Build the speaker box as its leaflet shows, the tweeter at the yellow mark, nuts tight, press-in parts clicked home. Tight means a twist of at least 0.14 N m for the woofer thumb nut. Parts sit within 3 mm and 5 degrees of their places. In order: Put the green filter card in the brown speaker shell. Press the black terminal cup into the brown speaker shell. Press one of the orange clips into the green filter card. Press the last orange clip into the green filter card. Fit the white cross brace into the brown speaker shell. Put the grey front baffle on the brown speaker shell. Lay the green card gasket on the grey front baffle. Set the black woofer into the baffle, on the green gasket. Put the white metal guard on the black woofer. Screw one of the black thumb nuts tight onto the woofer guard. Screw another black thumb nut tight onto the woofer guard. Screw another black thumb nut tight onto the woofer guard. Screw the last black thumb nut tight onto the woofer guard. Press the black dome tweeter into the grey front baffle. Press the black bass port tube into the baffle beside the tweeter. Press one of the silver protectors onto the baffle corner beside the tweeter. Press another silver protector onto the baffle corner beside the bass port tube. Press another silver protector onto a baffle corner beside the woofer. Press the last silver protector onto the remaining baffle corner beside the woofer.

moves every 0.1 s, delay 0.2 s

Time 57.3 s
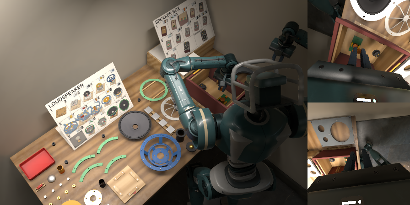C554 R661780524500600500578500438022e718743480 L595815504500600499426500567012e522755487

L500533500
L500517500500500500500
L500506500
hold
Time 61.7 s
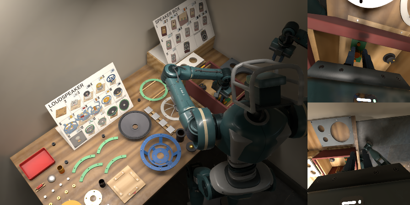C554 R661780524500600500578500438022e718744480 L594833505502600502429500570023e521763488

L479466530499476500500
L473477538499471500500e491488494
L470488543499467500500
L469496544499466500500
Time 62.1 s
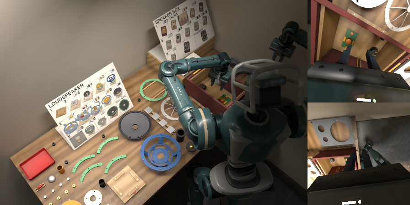C554 R661780524500600500578500438022e718743480 L586818517502600501410501543046e517756485

L469500544499466500500
L468500545500465501500
L469500545500465501500
L469500545500465501500e513502506
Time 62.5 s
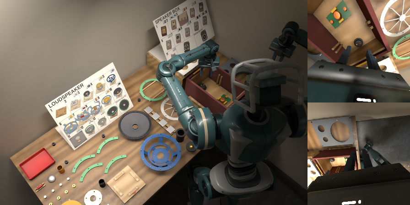C554 R661780524500600500578500438022e718743480 L574817534502600500400502500046e516757485

L469501545500466500500e518501508
L471500543500468500500
L476500536500473501500
L483501526501480501500
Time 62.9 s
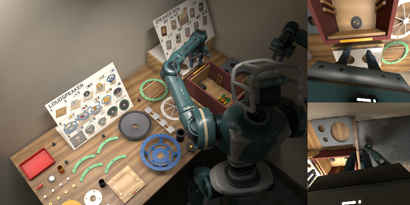C554 R661780524500600500578500438022e718743480 L558817555501600499416500445046e524759488

L492500514501490501500
L497500505
hold
L500501500501500500500
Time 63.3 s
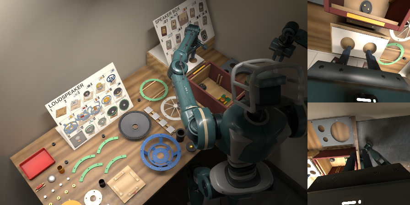C554 R661780524500600500578500438022e718743480 L553817562500600499428499430046e530761491

hold
hold
L500511500
L499523499500500501500
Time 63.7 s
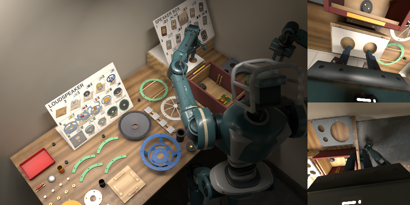C554 R661780524500600500578500438022e718743480 L553817562500600500428500430046e530761491

L498527499
L499521500
L500511500
hold
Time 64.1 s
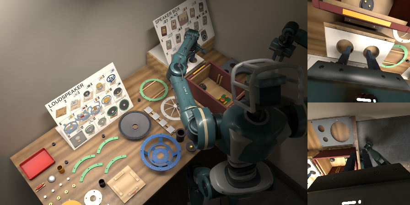C554 R661780524500600500578500438022e718743480 L552826562499600500428499430046e529765491

L500500500
L500500500500500500460
L500500500500500500460
L500500500500500500460
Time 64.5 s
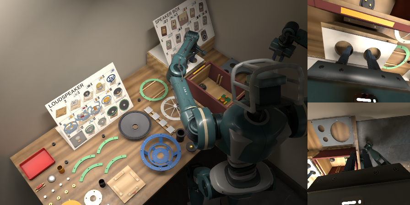C554 R661780524500600500578500438022e718743480 L553827562499600500428499430042e528766491

L500500500500500500467
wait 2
L500498500
L500490500
L500481500
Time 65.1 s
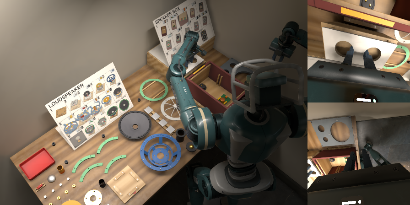C554 R661780524500600500578500438022e718743480 L553827562499600500428499430029e528766491

L500479500
L500481500
L501489500
L501496500
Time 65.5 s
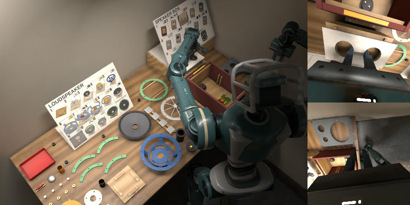C554 R661780524500600500578500438022e718743480 L552820562499600500428499430029e529762491

L500500500
hold
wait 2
R491500504500497505510 L502485499500504499500e500489497
R482500509500493510500 L505471497501509498500
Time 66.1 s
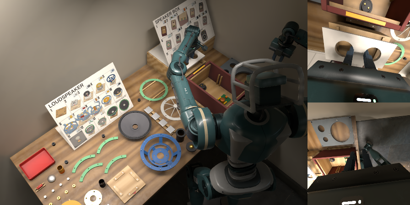C554 R661780524500600500578500438022e718743480 L553818562499600500428499430029e529762491

R474500513501489513500 L511468494502518496500
R469500515501487516500 L515476491502525495500
R467500516501487518500 L516482490503529494500
R467500517501487518500 L517486490503530493500
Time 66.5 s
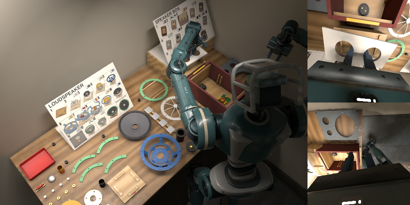C554 R653780528485599500584512447032e716745483 L556808560503600502416504446029e527756489

R467499516501487518500 L517490490504529493500
R468499515501487518500 L517492490505529494500e490498496
R468499516503488518500 L517492490506529494500e491498497
R468498516505489518500 L517491489506529494500e492501498
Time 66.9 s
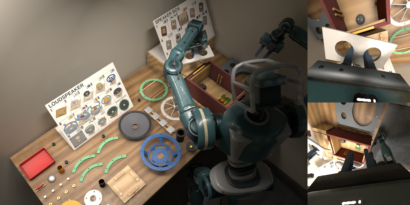C554 R638779535460592495586536465032e712749489 L563803556514599503402515487029e522755487

R467497516506489518500 L517492489507529494500e491502497
R468497516507490518500 L517492490508529494500
R468498516507491519500 L517492490509528494500
R468497516507491519500 L517492490509528495500
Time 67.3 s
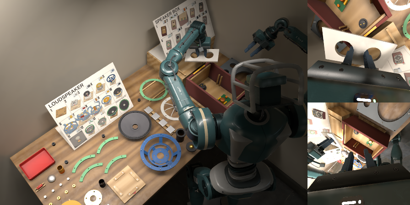C554 R624778542439579493579559483032e708755495 L571799551525597505408522531029e518756485

R469497516507490518500 L517492490510528495500
R471497515507491518500 L517492490510528494500
R476500512505493515500 L516492490512528494500e494503498
R484503508504495510500 L517491490513527495500
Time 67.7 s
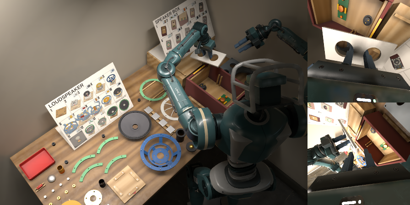C554 R612777548423563490563577498032e703761499 L578796548533594506428522565029e516758485

R492502504502498505500 L517491490513526495500
L516491490513525495500
L513493492511521496500
R500500499500500500500 L510495494508516497500
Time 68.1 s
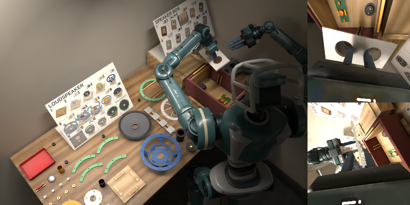C554 R605778552415550487550586508032e698767503 L586792543545589507466509594029e513761484

L506498497504508498500
hold
hold
L500500499500500500500
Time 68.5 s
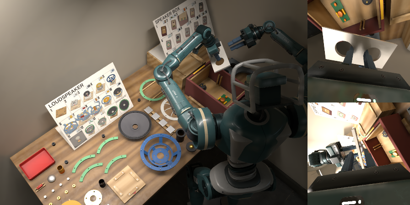C554 R605778552415550487550586508032e698767503 L589790541549587507485500599029e513762484

hold
R496502500
R487506499501501501500e496498502
R481509498e495500503 Le500496499
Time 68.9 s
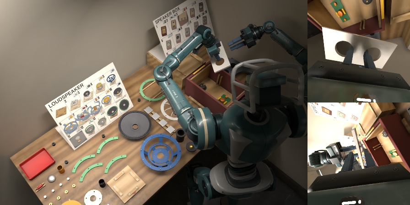C554 R604778552415550487550586508032e698767503 L589790541549587507485500599029e513762484

R481509497500501501500
R483508497
R486508498
R491506500
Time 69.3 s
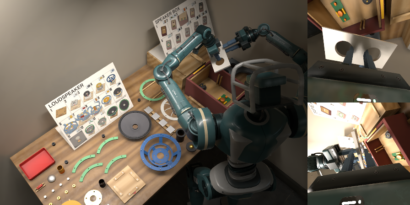C554 R596782550414549488549587507032e695767504 L589790541549587507485500599029e513761484

hold
hold
R500499500500500500468
hold
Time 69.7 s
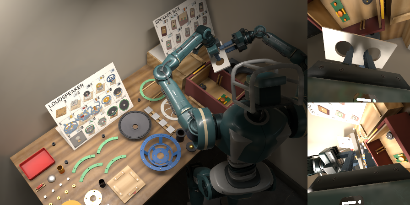C554 R594783550414549488549587507032e694768505 L589790541549587507485500599029e513761484

hold
hold
hold
hold
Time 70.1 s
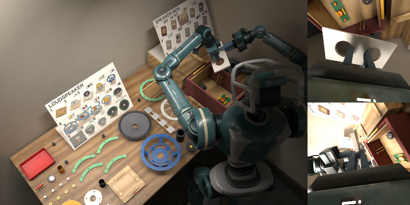C554 R594783550414549488549587507009e694768505 L589790541549587507485500599029e513761484

hold
hold
L500500500500500500513
hold
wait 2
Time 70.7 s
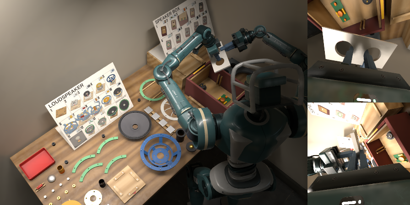C554 R594783550414549488549587507008e694768505 L589790541549587507485500599040e513761484

L497495500
L492485499
L488479498
L488479498
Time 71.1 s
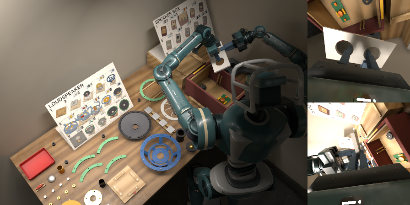C554 R594783550414549488549587507008e694768505 L588788541549587507485500599042e512760483

L491485499
L496493500
hold
hold
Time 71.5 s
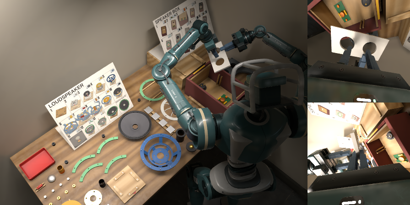C554 R594783550414549488549587507008e694768505 L584781540549587507485500599042e511758482

R499501498500502495500 L490499493500500503500
R498503496499504490500 L477499486499500506500
R496503494499506486500 L465499479499499508500
R496503494498506484500 L459501475498498510500e474493480
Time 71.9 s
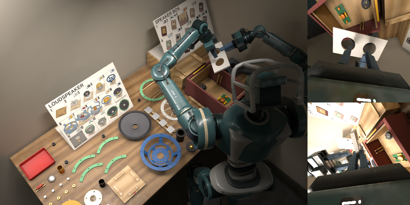C554 R594784550416553490553585506008e694767505 L581781538547588507485500599042e510757481

R496503494498507483500 L456501473498498511500e474492478
R496504493498507482500 L455501473498498512500e476493477
R497504493498507482500 L455501473497498512500
R497503494498507482500 L455501472497498512500
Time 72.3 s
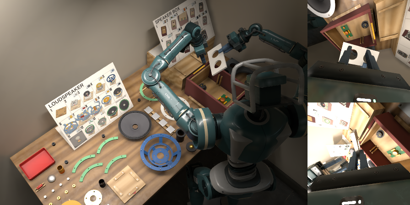C554 R592785547433574496574567497008e688754505 L561781526531595506482500598042e497754470

R497502493498507483500 L455501473497498512500
R497503493499507483500 L455501473497498512500
R498503493499507482500 L455501473498499511500e481499473
R498503493498507482500 L457501474498499511500e483495471
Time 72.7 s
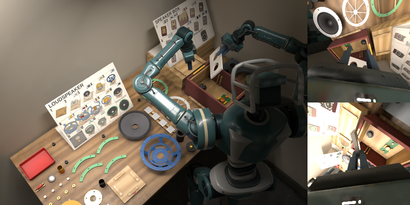C554 R590786544451587500587548488008e681746505 L544781515516599503479500598042e490754463

R497504492498506483500 L465500479498499509500e488492475
R498507492498506483500 L475500485498499507500e492492481
R498509493498507482500 L487500492
R498514493498507483500 L496500497
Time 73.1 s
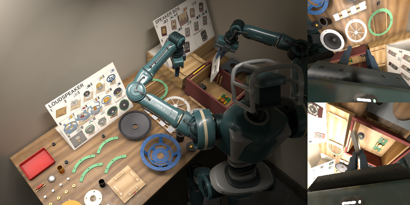C554 R589789540479598501595521476008e666738503 L527781504501600500477500597042e482752449

R498526494499505487500
R499537496499503492500
R500537497499502496500
R500529499
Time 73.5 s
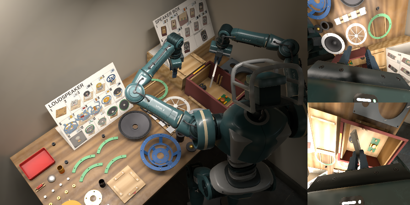C554 R589799538499600500595501468008e655739503 L526781504500600500477500597042e482751448

R500515499
hold
R500500500
hold
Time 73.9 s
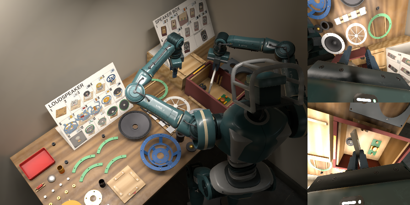C554 R589807538500600500595500468008e654742505 L526781504500600500477500597042e482751448

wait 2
R502501498502505502500
R504502496503511505500
R506503494505516507500
R507504493506519508500
R507504493506520509500
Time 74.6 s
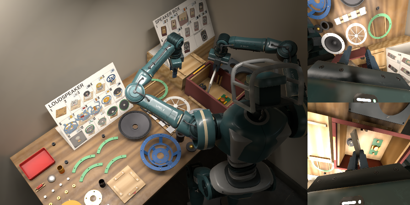C554 R590808537495600503590506458008e660740504 L526781504500600500477500597042e482751448

R507504494505519509500
R506503495504516507500e514488493
R504503496503512505500e509490494
R502504498502506503500e504496497
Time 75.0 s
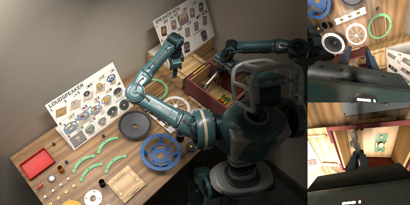C554 R593810534485598515573521435008e669735502 L526781504500600500477500597042e482751448

R502506499
R501505500
R500504500
R501502499
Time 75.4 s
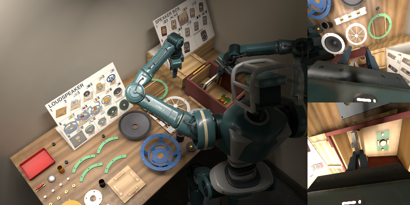C554 R593812533482597518567525430008e670734501 L526781504500600500477500597042e482752448

R501501499499500499500
R498501502495500495500
R495501505490500491500
R494502507488500489500
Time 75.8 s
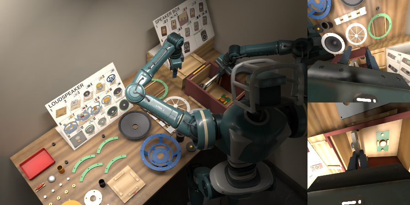C554 R594813533483597518567525430008e670735501 L526781504500600500477500597042e482751448

R494503506489500490500
R496504503494500494500
R498506501498500498500
R500504501
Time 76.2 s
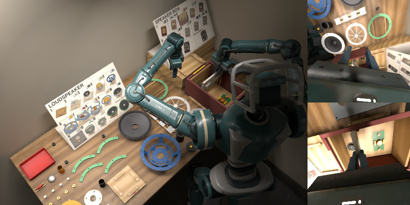C554 R591814536498600501569502427008e657741504 L526781504500600500477500597042e482751448

hold
hold
hold
hold
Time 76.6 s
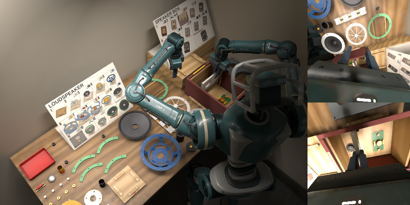C554 R591815536499600500569501428008e657742505 L526781504500600500477500597042e482751448

R499510500
R499520500
R500527500
R500527500
R499525500
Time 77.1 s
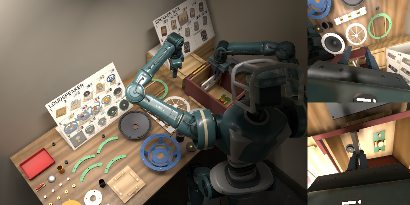C554 R591821536499600500569501427008e656744505 L526781504500600500477500597042e482751448

R499523500
R500518500499500500500
R500513500
R500506500
